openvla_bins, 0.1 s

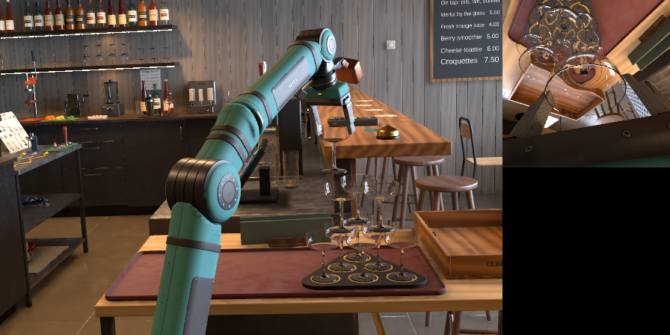R 216 -103 1707, 26 87 41, -75 -8 65, 93. Camera 599, -4 -98 -17

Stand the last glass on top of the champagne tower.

139 131 126 128 128 128 202
